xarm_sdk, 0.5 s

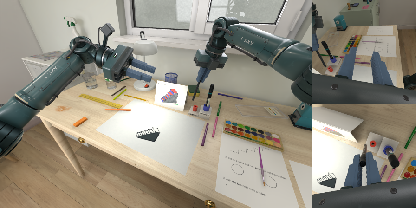R 666 -197 192, 23 13 -96, 9 -99 -11, 9. L 502 20 284, -19 -94 -28, -89 29 -35, 28. Base. Camera 117 0 440, 82 0 -57, 0 -100 0
right.set_servo_cartesian([666.3, -197.5, 192.4, -173.2, -13.7, 3.8])
right.set_gripper_position(71)
left.set_servo_cartesian([501.6, 19.7, 283.7, -128.2, -63.5, -156.5])
left.set_gripper_position(216)
base.move(0.0, 0.0, 0.0)

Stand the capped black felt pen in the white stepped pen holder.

right.set_servo_cartesian([673.2, -202.1, 169.7, -179.8, -10.4, 2.0])
right.set_gripper_position(0)
left.set_servo_cartesian([501.7, 19.8, 283.7, -128.1, -63.5, -156.5])
base.move(-0.1, -0.1, 0.0)
